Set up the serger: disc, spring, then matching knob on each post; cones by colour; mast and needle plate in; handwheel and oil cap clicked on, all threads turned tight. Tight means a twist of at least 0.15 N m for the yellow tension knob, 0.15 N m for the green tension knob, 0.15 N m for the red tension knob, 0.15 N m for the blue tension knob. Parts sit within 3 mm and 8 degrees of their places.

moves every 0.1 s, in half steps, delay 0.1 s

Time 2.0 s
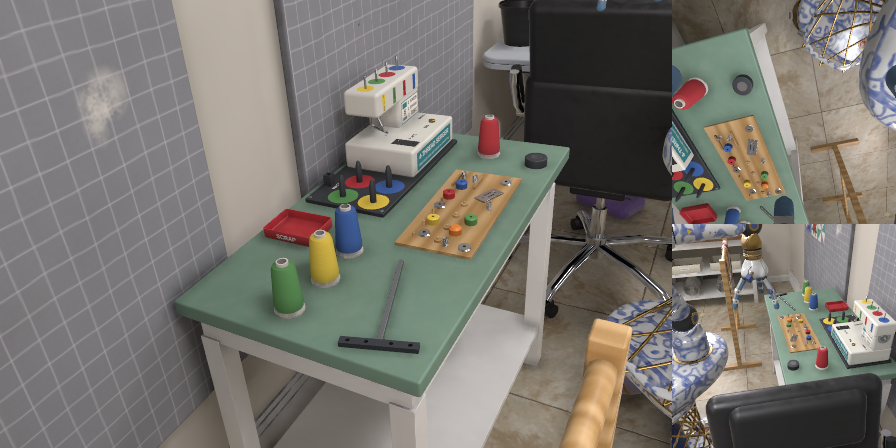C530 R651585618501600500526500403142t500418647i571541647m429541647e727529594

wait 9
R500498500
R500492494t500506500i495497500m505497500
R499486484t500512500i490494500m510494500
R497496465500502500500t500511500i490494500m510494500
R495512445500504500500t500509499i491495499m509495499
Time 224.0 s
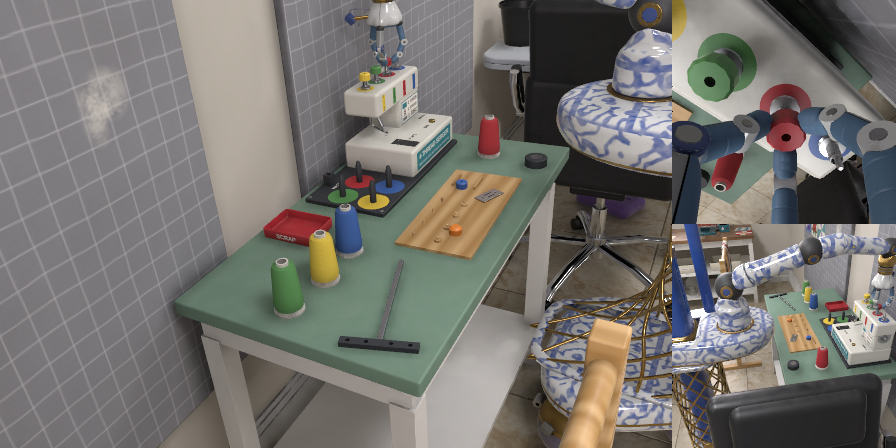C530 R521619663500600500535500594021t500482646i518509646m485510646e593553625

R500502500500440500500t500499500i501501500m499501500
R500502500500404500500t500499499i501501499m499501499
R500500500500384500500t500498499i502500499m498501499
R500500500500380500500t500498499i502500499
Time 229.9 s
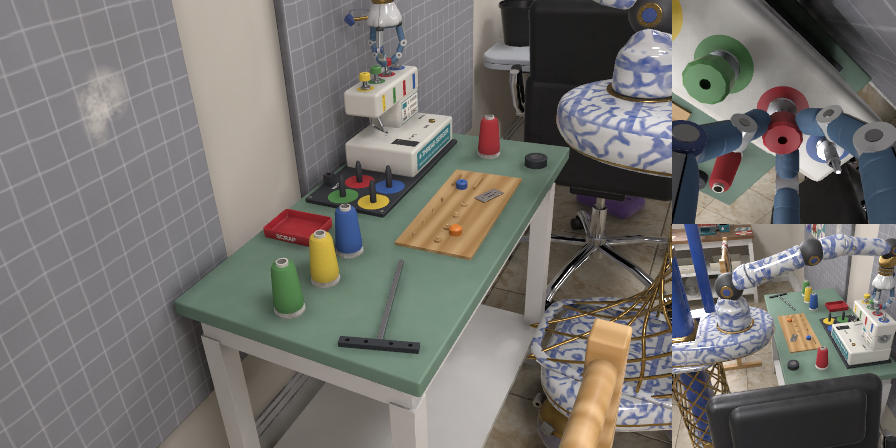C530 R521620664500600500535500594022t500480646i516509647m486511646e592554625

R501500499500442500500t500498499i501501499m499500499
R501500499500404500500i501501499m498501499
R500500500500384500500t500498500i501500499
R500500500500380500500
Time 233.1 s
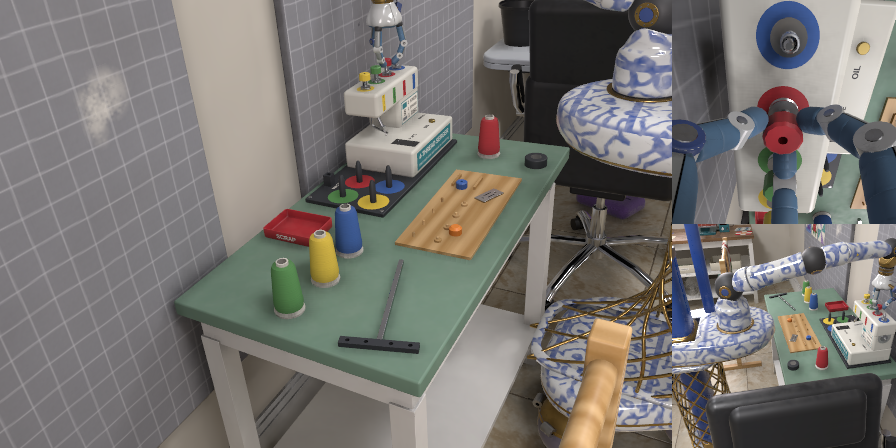C530 R521620664500600500535500406023t500480646i517508647m484510647e595559631

R500498500500618500500t500522488i472485480m527483480
R500498500500618500500i472486481
R500498500500618500500t500520489i472487481m526483481
R500498500500618500500
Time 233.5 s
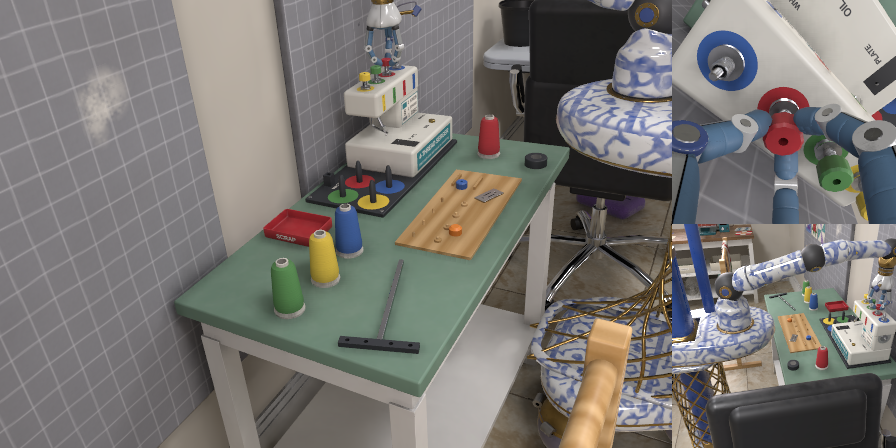C530 R521620664500600500452500412020t500482645i516507646m485511646e595557630

R501498501500618500500e500498500
R501498501499618501500
R501498501499620501500
R501498501500620500500i471488481
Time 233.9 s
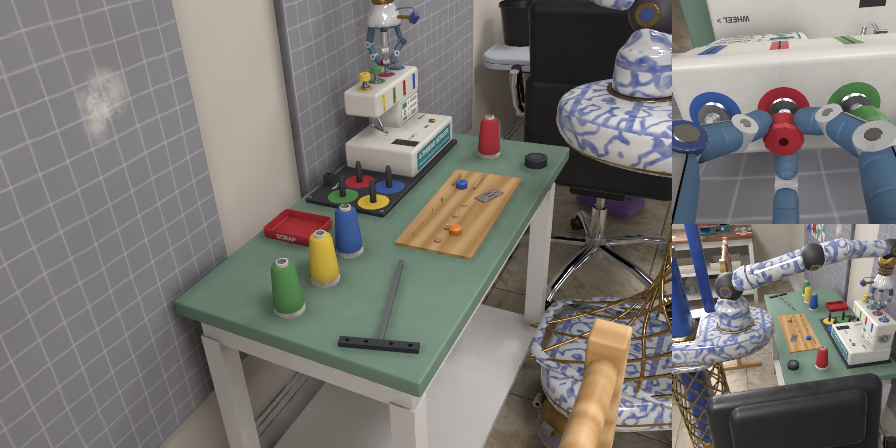C530 R521620663500600500405500468020t500482645i516507646m485511646e595556630

R501498501500618500500
R501498501500618500500
R501498501497618500500
R501498501499618501500i470489480m525481481
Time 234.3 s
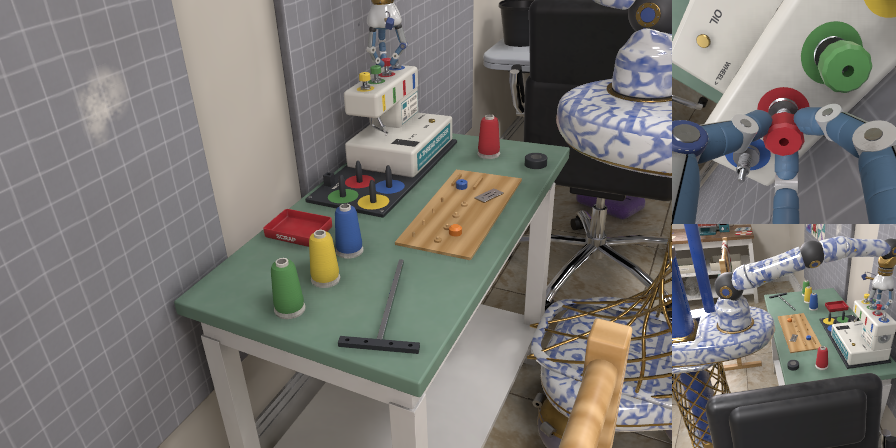C530 R521620663500600500414500551020t500482645i516507646m485511646e594555628

R503498500500618500500
R503498500500618500500e497496497
R503498500499620499500
R504498502500612500500
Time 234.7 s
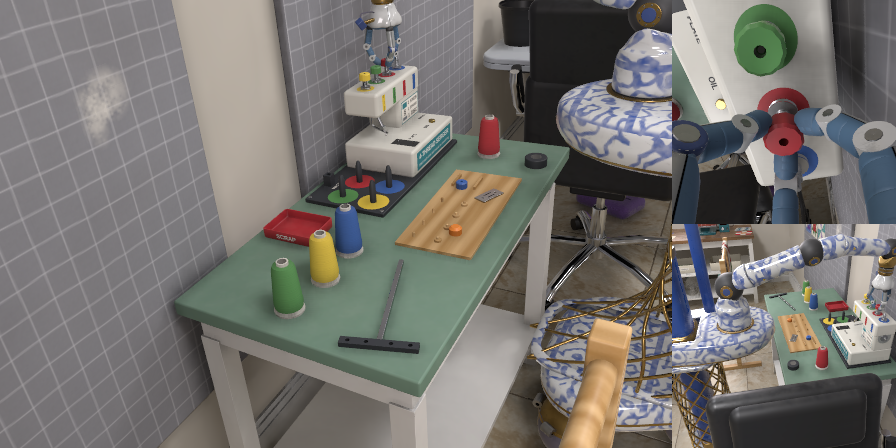C530 R521620663500600500481500598020t500482645i516508646m485510646e593554626

R503498500500572500500
hold
hold
Ri470490481
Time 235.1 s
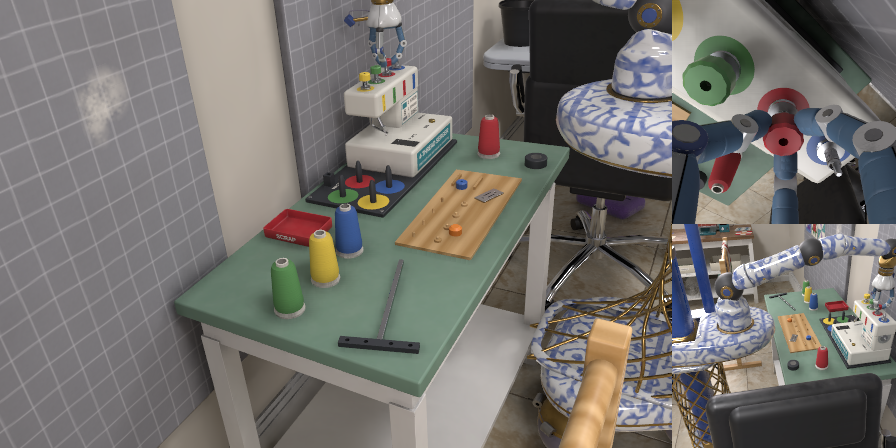C530 R521620664500600500534500594020t500482645i516508646m485510646e592554625

Rt500515493i478491487m520486487
R503498500500502500500t500505498i492497497m507495497
Rt500499500i501500500m499500500
R503498500500494500500t500499500i501501500m499500500
R503500500500478500500t500499500m499501500
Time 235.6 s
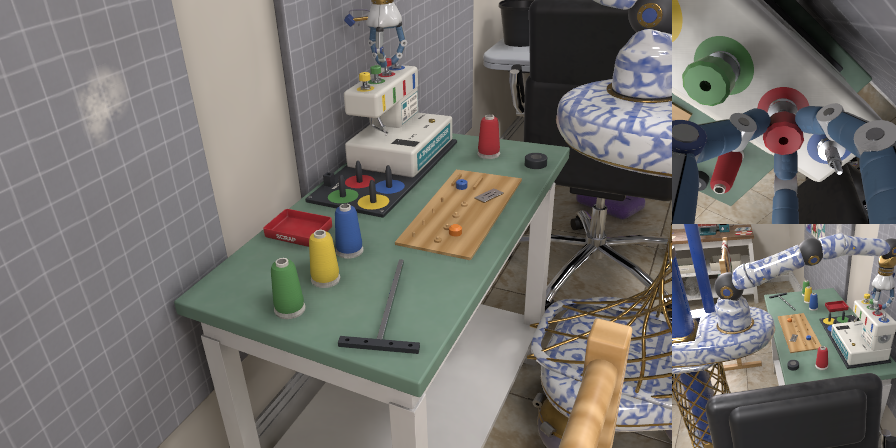C530 R521620664500600500534500594024t500480646i518508647m483511646e592553625

R503500500500440500500t500498499i501501499m498501499
R503500500500402500500
R500500500500384500500
R499500499501380499500t500501500
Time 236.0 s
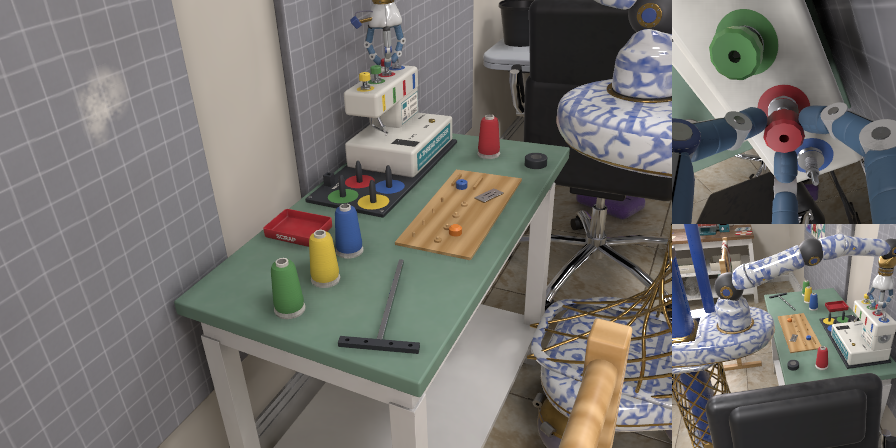C530 R521620664500600500485500599028t500478645i519510646m482512645e593553626

R499500499501380499500
R501498499500380500500m500500501e507506513
R500498500500380500500t500499501i501501501m498500501
R500500500500380500500t500498501i501502501
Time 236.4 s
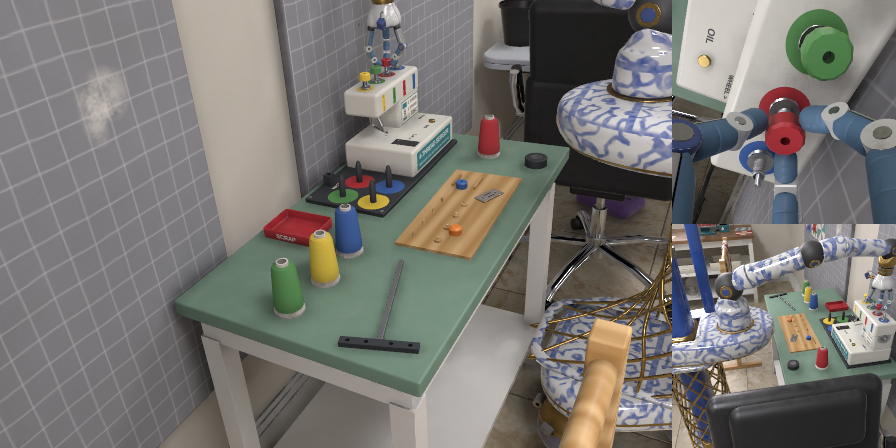C530 R521620664500600500415500553028t500479645i520510646m481512646e594555628

R500500500500380500500i501502500
R500500500500380500500
R501500501500380500500t500499500i501501500m499500500
R501500499501380501500
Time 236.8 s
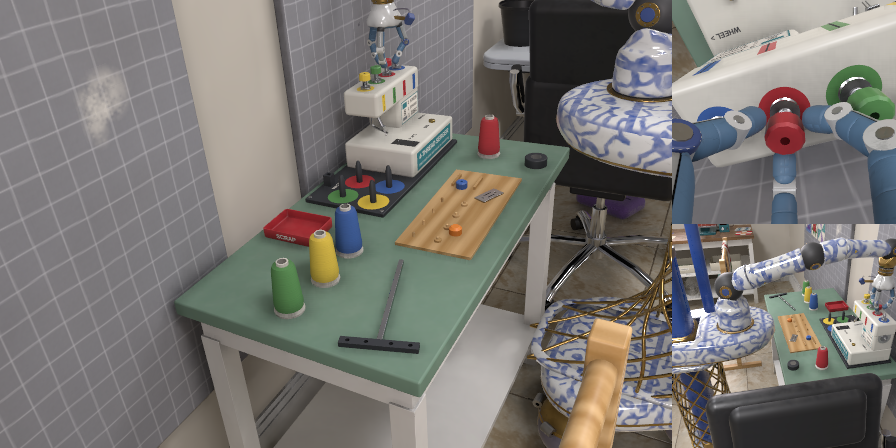C530 R521620664500600500405500469031t500477646i521512646m480512646e594556629

R500498497501380501500t500499500
R500498500501380501500e504508510
R500500500501380499500
R500500500501380499500
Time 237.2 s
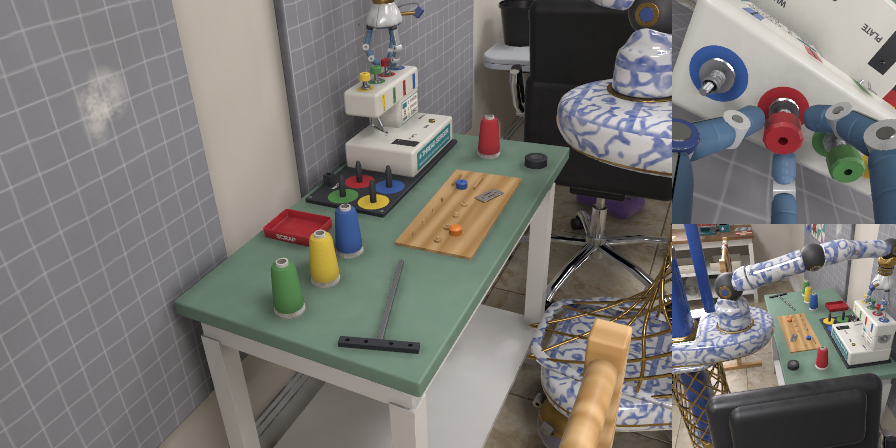C530 R521620664500600500462500407032t500476646i521512646m479512646e595557631

R499500499500380500500
R500500500500380500500
R501500501501380501500
R500498500501388501500
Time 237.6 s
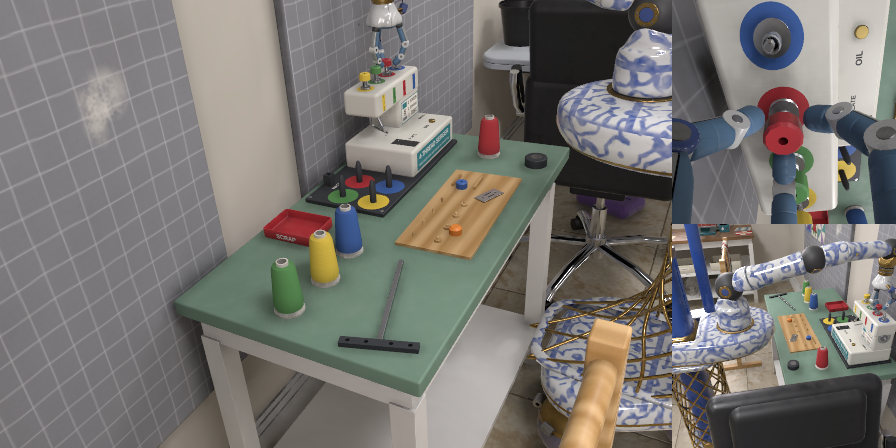C530 R521620664500600500546500411032t500476646i521512646m479512646e595559631

R500498500500428500500
R500500500500472500500
hold
hold
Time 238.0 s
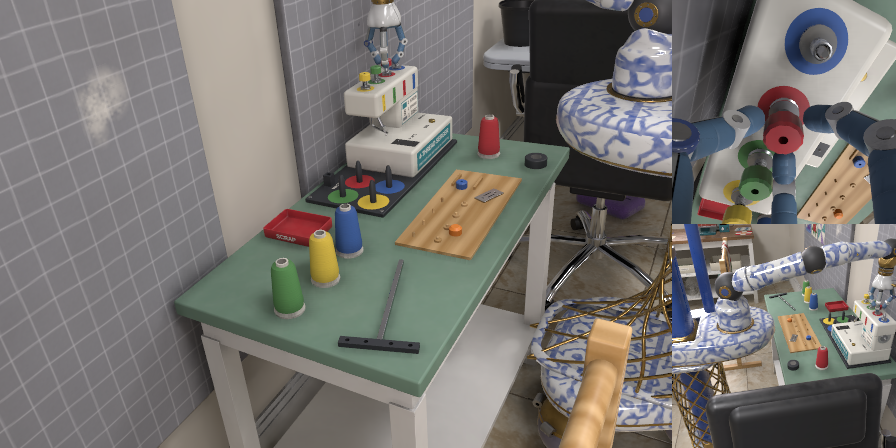C530 R521620664500600500579500439032t500476646i521512646m479512646e595559632

R500500500500502500500t500502500i498499500m502499500
R500500500500506500500t500504500i496498500m504498500
R501500499500514500500e503504506
R501498499500530500500t500504500i496498500m504498500
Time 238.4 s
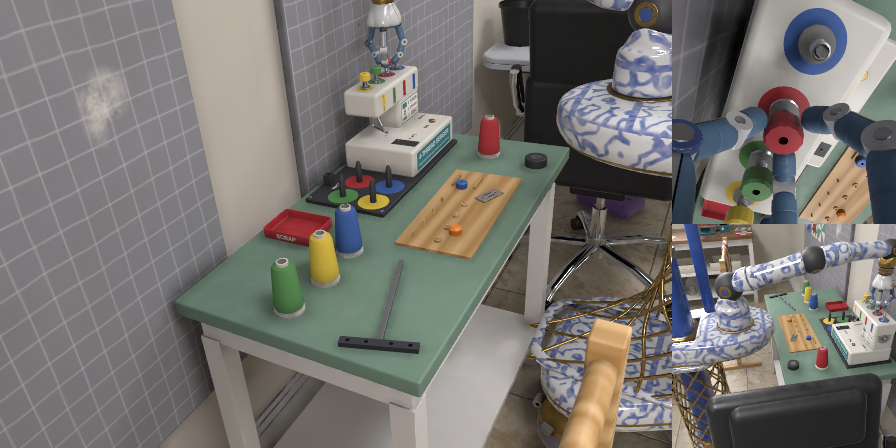C530 R521620664500600500577500436027t500479646i519511646m481511646e596559632

R500500500500564500500t500499500i496498500m504497500
R500500500500598500500i496498500m499500500
R501500501499614499500t500504499i495497498m505496498
R501500501499618499500t500515494i485492491m516490491
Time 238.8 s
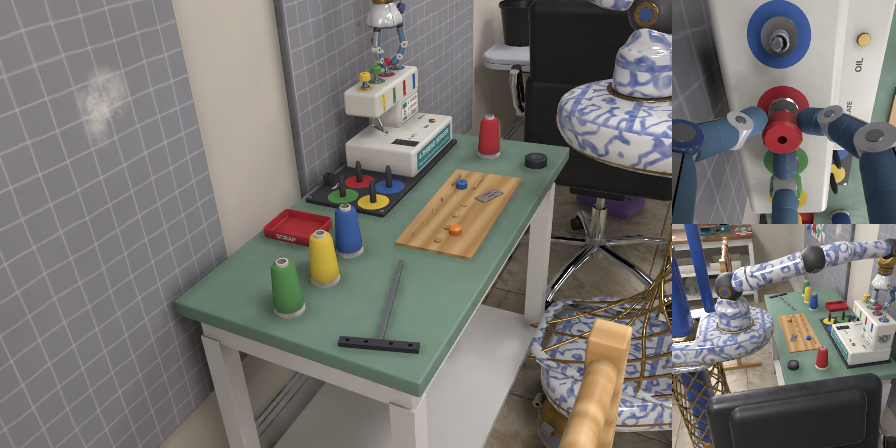C530 R521620663500600500535500406025t500478646i516509647m482511647e596558632

R500500500500618500500t500522489i476487483m526484482
R500498500500618500500t500522488i473486481m528481479
R500498500500618500500i473488482e497500497
R500498500500618500500
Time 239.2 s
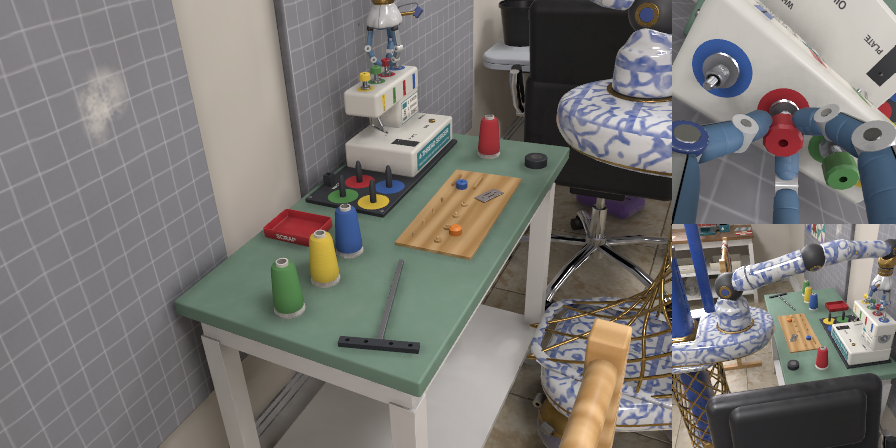C530 R521620664500600500452500412020t500482645i516506646m485511646e595557630

R500498500499618501500i472489482m526481481
R501498501499618501500m526480480
R501498501500620500500
R501498501499620499500t500520489i471490481
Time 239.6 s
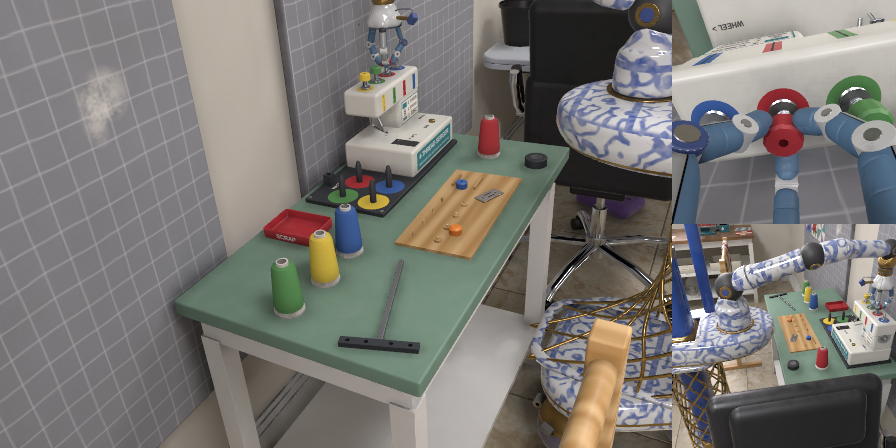C530 R521620663500600500402500478020t500482645i516506646m485511646e595556630

R501498501499618499500
R501498501500618500500
R501498501500618500500e502494496
R503498503500618500500i471491481m525479480
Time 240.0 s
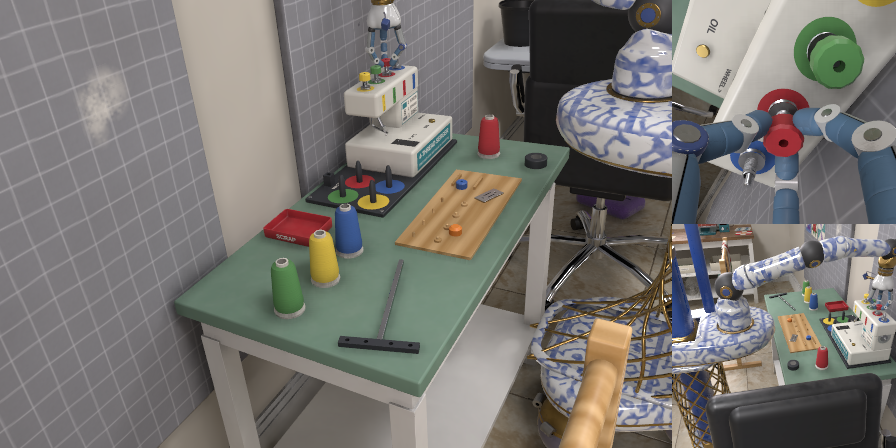C530 R521620663500600500420500560020t500482645i515507646m485511646e593555627

R503498503500618500500
R504498502500618500500
R504498502500618500500
R504498502500612500500
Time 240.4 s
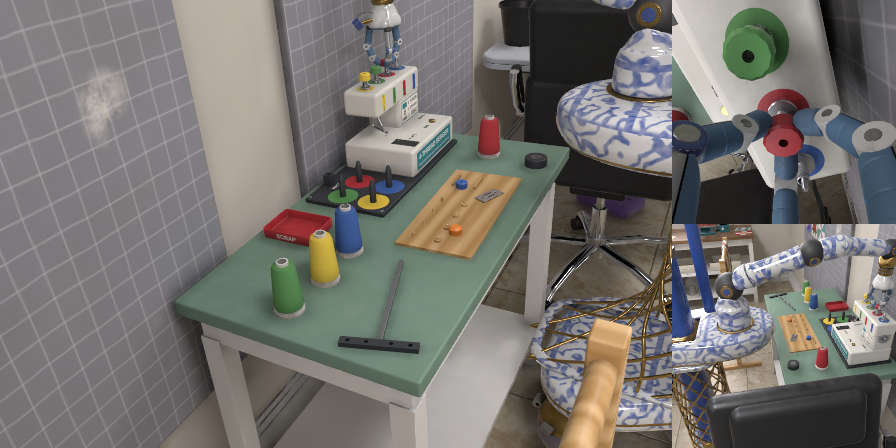C530 R520620663500600500492500600020t500482645i515507646m485511646e593554626

R504498502500572500500
R506498500500528500500i470492481m525479480
hold
hold
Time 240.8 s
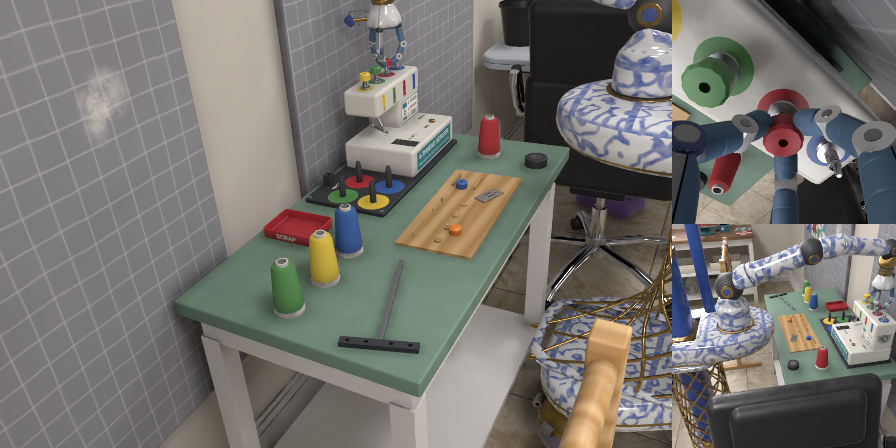C530 R520620664500600500535500594020t500482645i515507646m484511646e592553625

R501498499500500500500
hold
hold
hold
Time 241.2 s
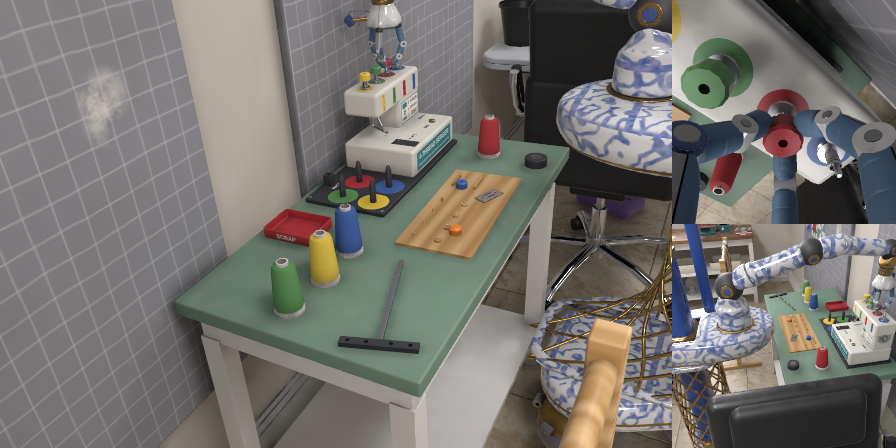C530 R520620664500600500535500594020t500482645i515508645m484510646e592554625

R501498499500500500500
hold
hold
hold
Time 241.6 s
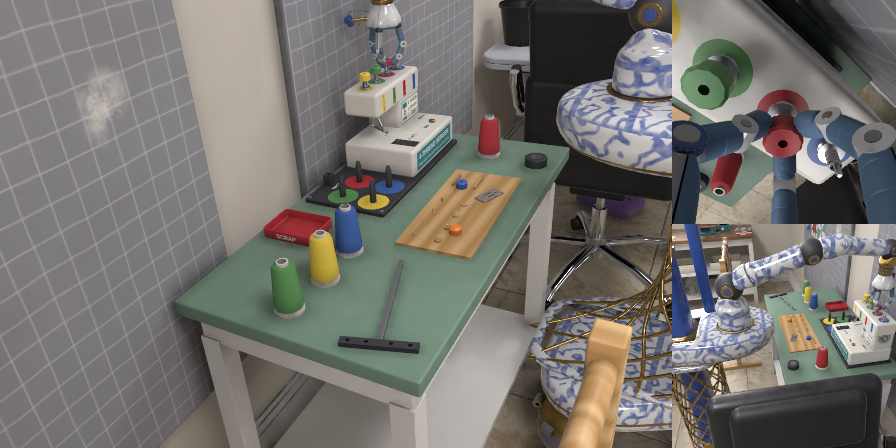C530 R520620664500600500536500593020t500482645i514508645m483510646e592554625

Rt500519490i473490482m526482481
R504498499t500509496i486495493m513490493
R506498500t500499500i500500501m501500500
R506498500500492500500i501501500m499500500
R504498499500478500500t500499500m499501500
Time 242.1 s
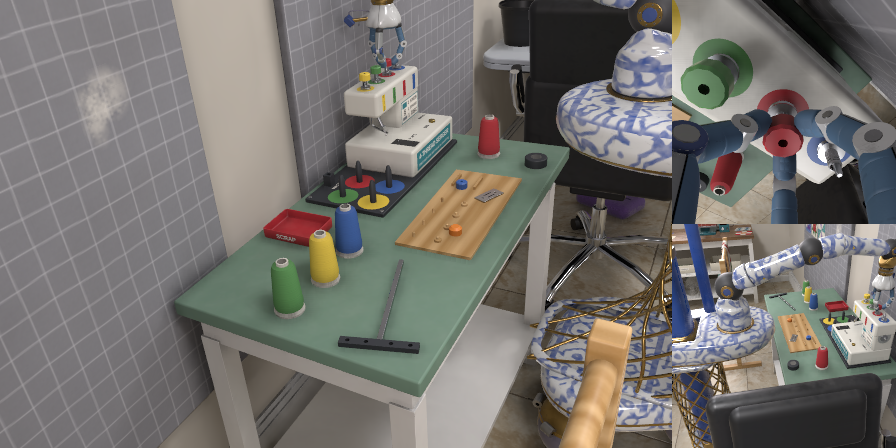C530 R520620664500600500536500593022t500481646i515508646m483511646e592553625

R503500500500438500500t500499500i500501499m498501500
R503500500500402500500t500498499i500501499m498501500
R501500499500384500500
R500500497501380499500
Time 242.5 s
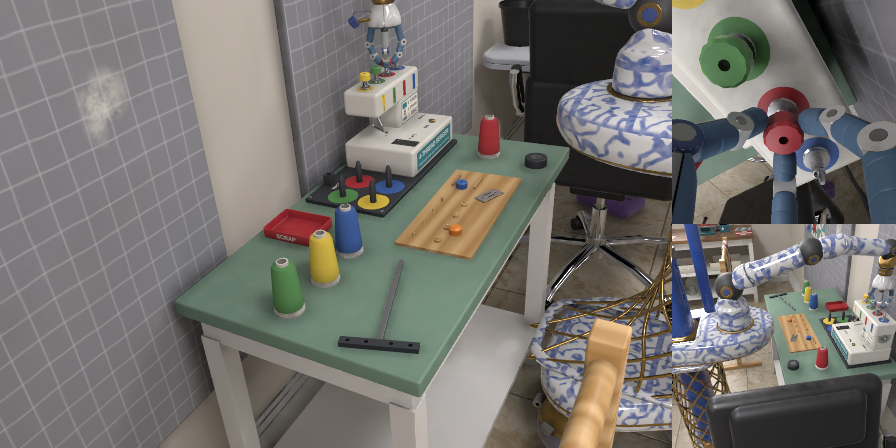C530 R521620664499600500497500600027t500478646i517511646m481512647e593553626

R499500499501378499500t500501500i500499499
R500500500500380500500
R501500501500380500500
R503498500500380500500
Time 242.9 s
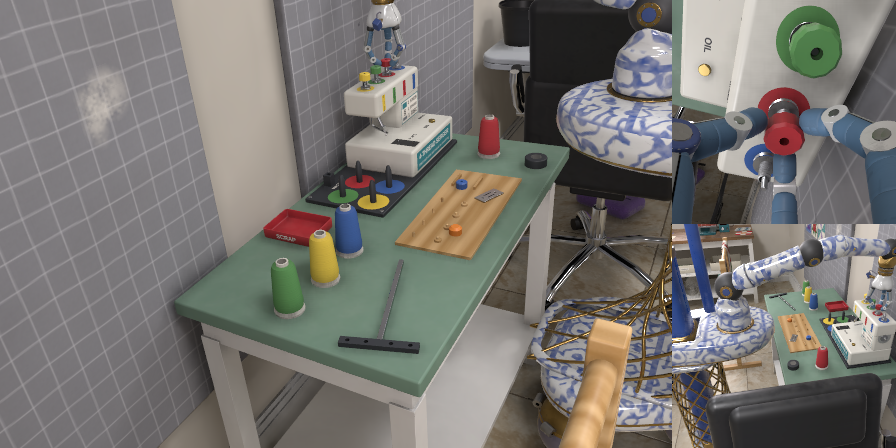C530 R521620663500600500421500562028t500478645i518511645m480512647e593554627

R501498499501380499500
R500500500501380499500e503512509
R500500500500380500500
R500500500500380500500
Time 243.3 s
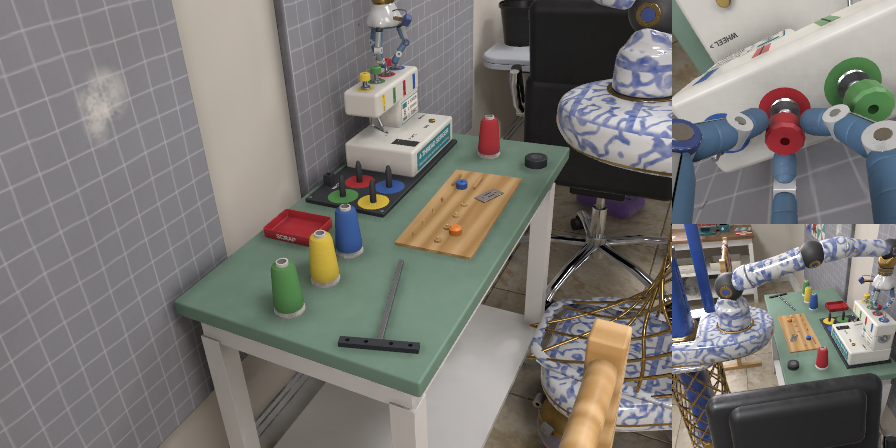C530 R521620663500600500402500480028t500479645i518511645m480512647e594555628

R500498500501380501500i501500500
R499500499501380501500t500499501i502501501m499500500
R500500500500380500500t500498501
R500500500500380500500t500498501i502501501
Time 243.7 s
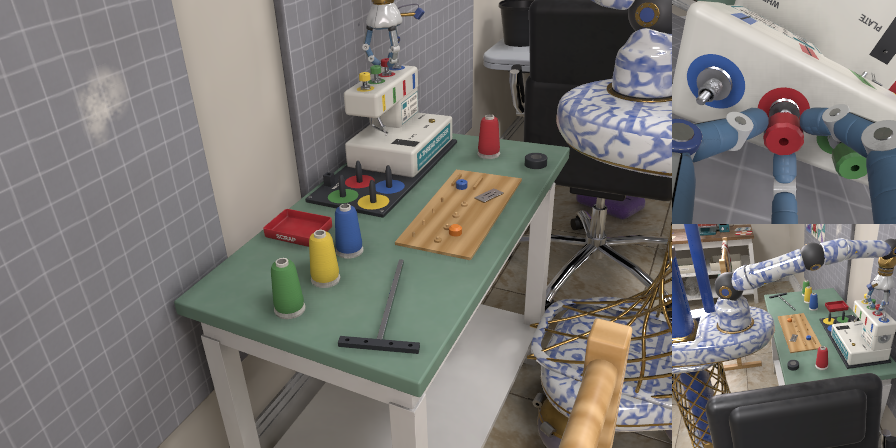C530 R521620664500600500452500412028t500479645i519511645m480512647e595556630

R500500500500380500500t500498501
R501500499503380500500e504506510
R500498500501378501500t500499500i501500500
R500498500501386501500
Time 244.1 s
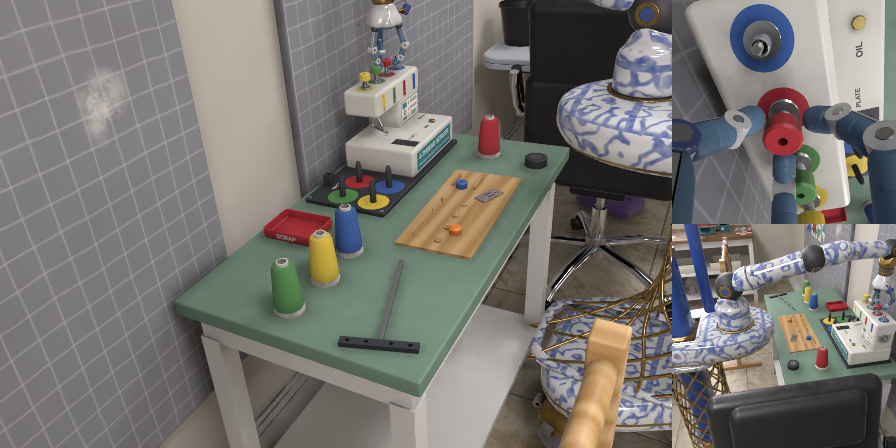C530 R521620663500600500536500407032t500476647i520512646m479512647e595558631

R500500500500428500500
hold
R500500500500496500500
hold
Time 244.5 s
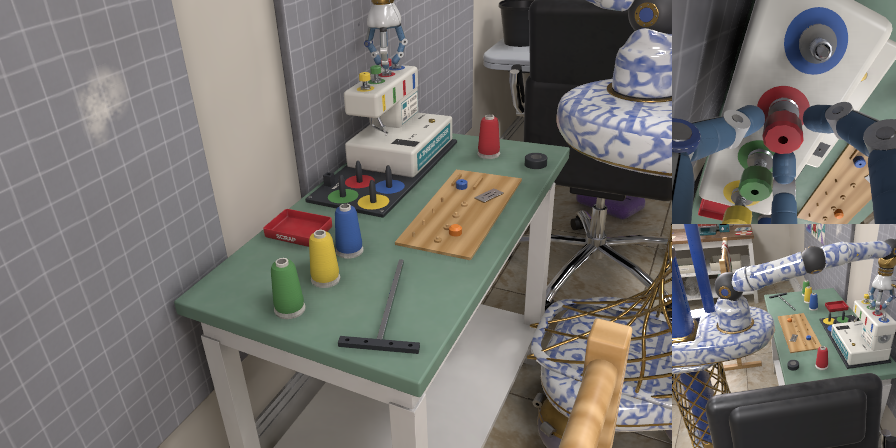C530 R521620663500600500579500439032t500476646i521512646m479512647e595559632

hold
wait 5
R500500500500502500500t500505500i496498500m504497500
R500500500500506500500
R500500500500514500500t500505500i496498500m504497500
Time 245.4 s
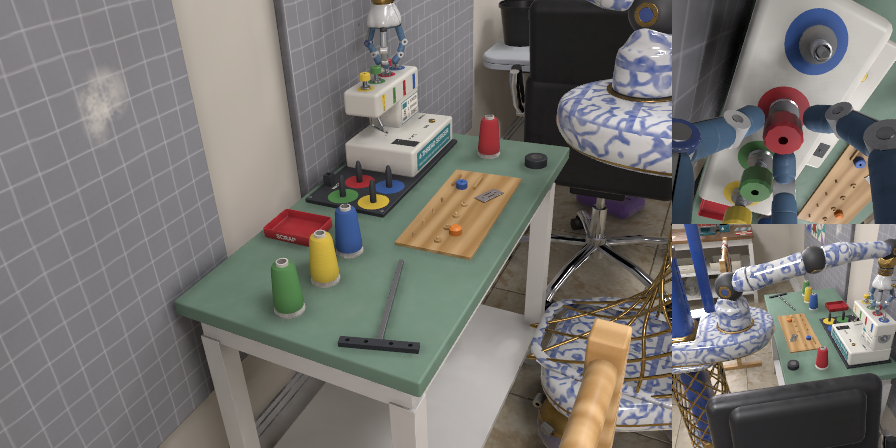C530 R521620664500600500579500438031t500477646i520512646m480512647e596559632

R500500500500528500500i496498500m505497500
R503500500500564500500t500501500i499500500m502499500
R501500501500598500500t500509496i489494495m512493494
R501500501500614500500t500518491i479488487m522487486
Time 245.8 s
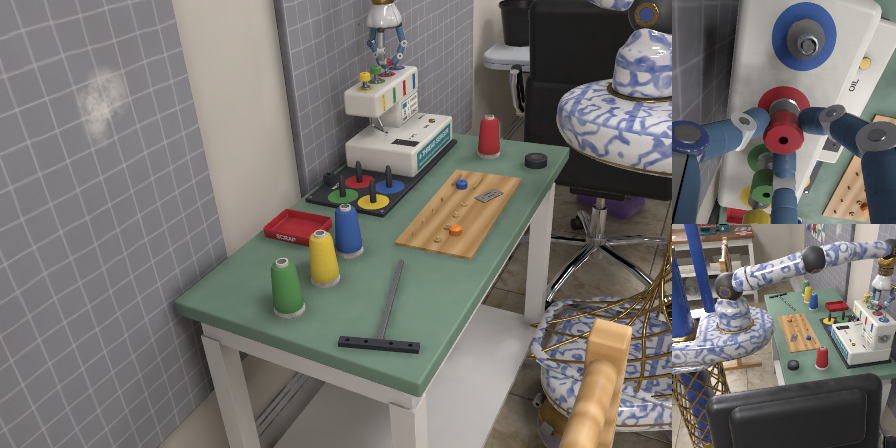C530 R521620663500600500561500421024t500480647i517510647m483510648e596558632

R501500501499618499500t500524487i473484481m528483479
R501500501499618499500e500502497
R501498501500618500500i475484482
R503498500500618500500m526482481
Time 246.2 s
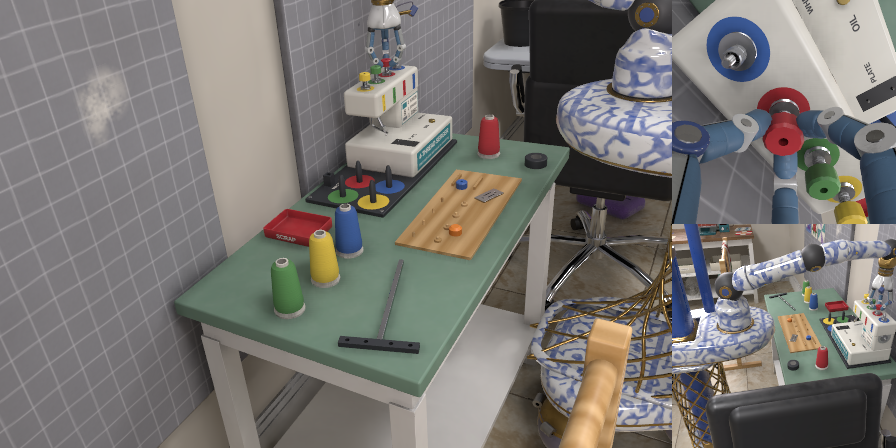C530 R521620664500600500483500402020t500482646i515510646m485510646e595557630

R503498500500618500500
R503498500499620501500
R503498500499620501500
R503498500499618499500
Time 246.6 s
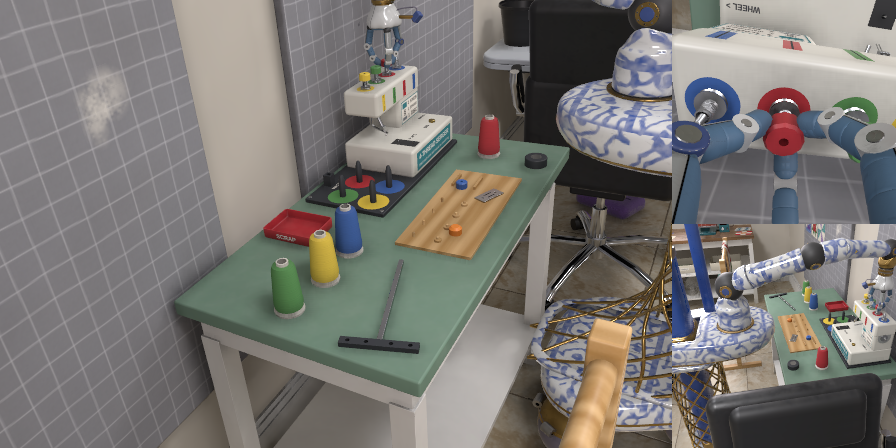C530 R521620664500600500414500449020t500482646i515510646m485510646e595555630

R503498500499618499500
R503498500500618500500
R503498500500618500500e500498497
R503498500499618501500t500521488i476482482m525480480
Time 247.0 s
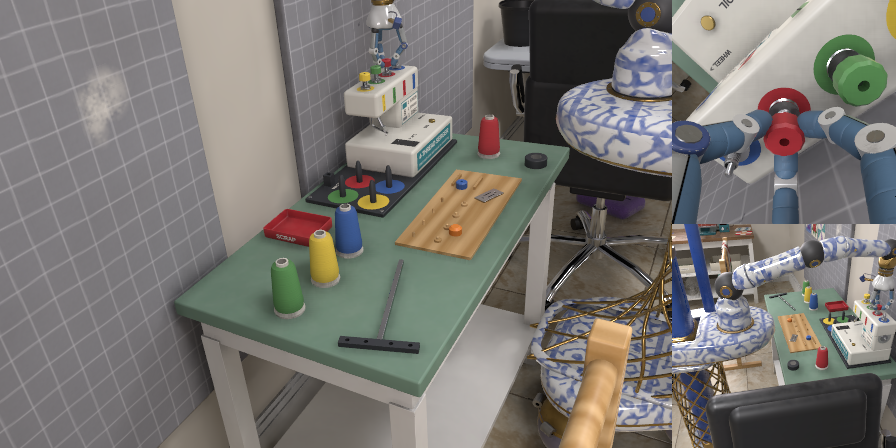C530 R521621664500600500405500531020t500482646i515510646m485510646e594554628

R503498500499618501500
R503498500500618500500
R501498499499620499500
R501498499500620500500
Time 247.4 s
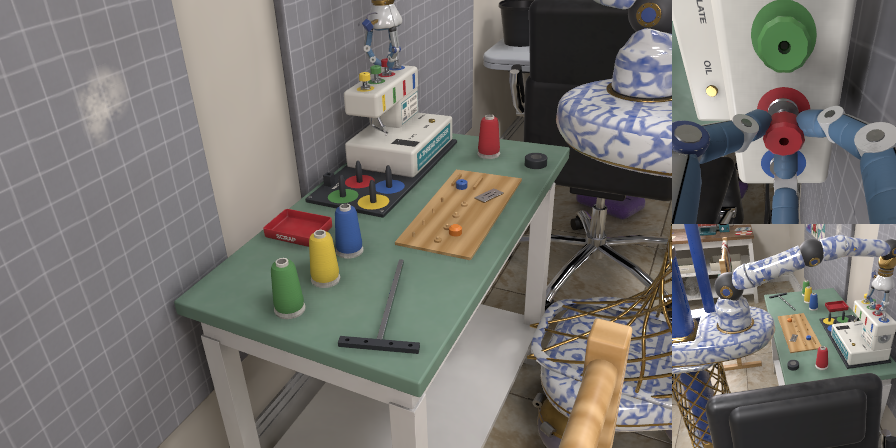C530 R521621664500600500461500592020t500482646i515509646m485510646e593554626

R501498499500610500500
R501498499500570500500
R501498499500528500500i475484482m524481481
hold
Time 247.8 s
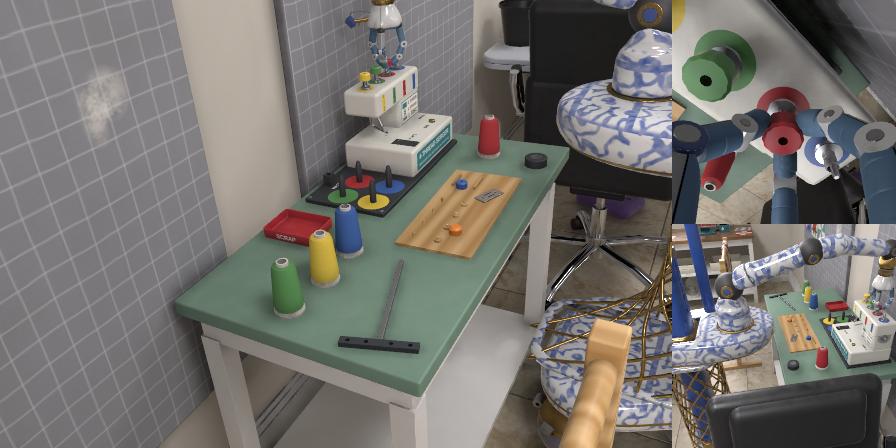C530 R521621664500600500532500595020t500481646i516509646m485509646e592553625

hold
R500498500500500500500t500517491i481488487m519486487
Rt500506498i493495497m507494497
R501498499500494500500t500499500i501500500m499500500
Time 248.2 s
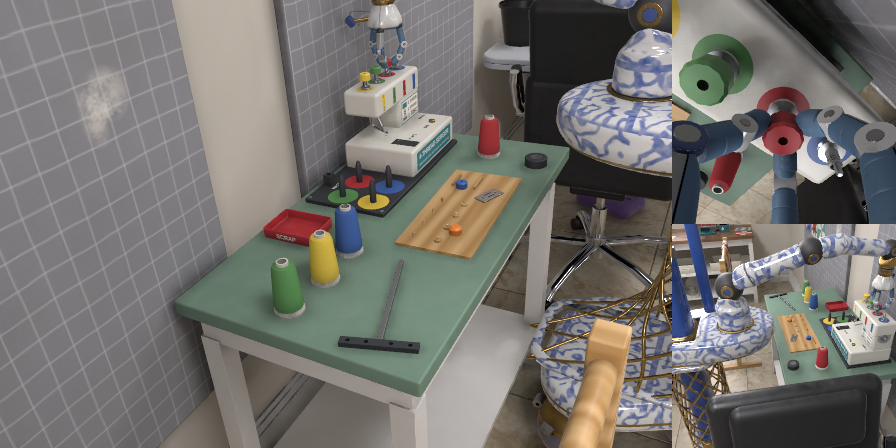C530 R521621664500600500535500594020t500481646i515509646m485509646e592553625

R501498499500480500500t500499500i501501500m499501500
R500500500500442500500t500499499i501501499m499501499
R500500500500402500500t500498499i501500499m498501499
R499500499500382500500t500497500i502500500m498501500e510506510
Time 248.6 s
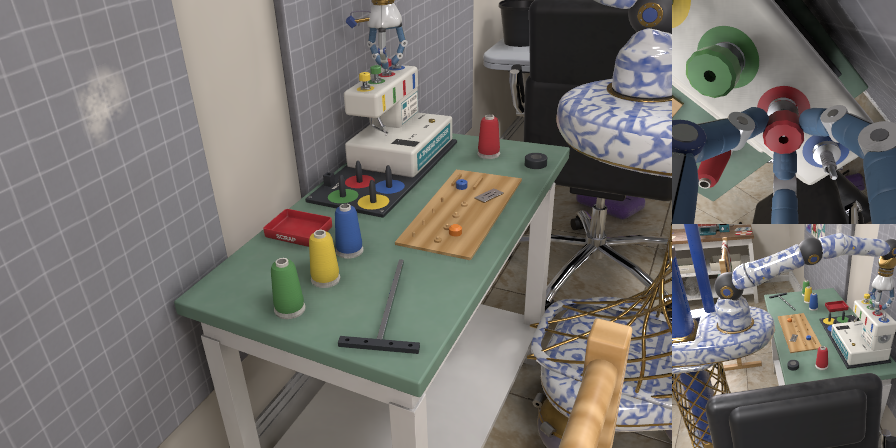C530 R521620664500600500517500599025t500479646i517511646m484510646e592553625

R501500499501380501500i502500500
R501500501501380501500t500499500
R500500500501380499500t500501500
R500500500501380499500t500501500
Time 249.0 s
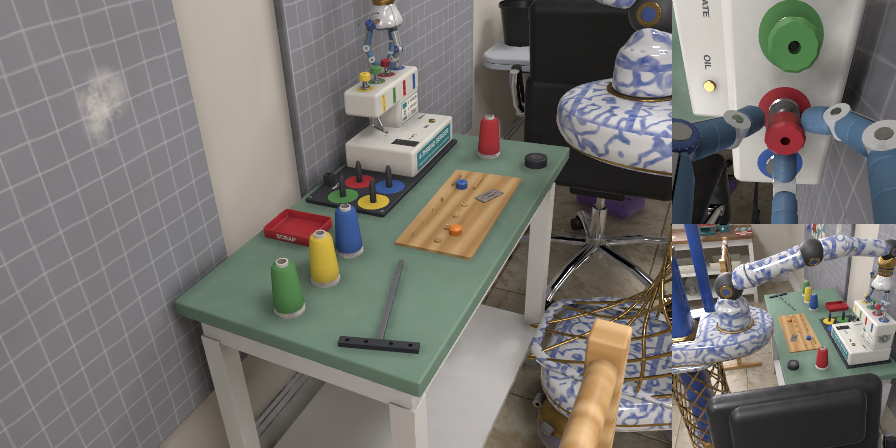C530 R521620664500600500436500577029t500476646i520512646m482511646e594554627

R500500497500380500500t500500501m498501500
R501498499500380500500t500499500
R500498500500380500500t500499500i501501500
R500500500500380500500i501501501m498500501e504512510
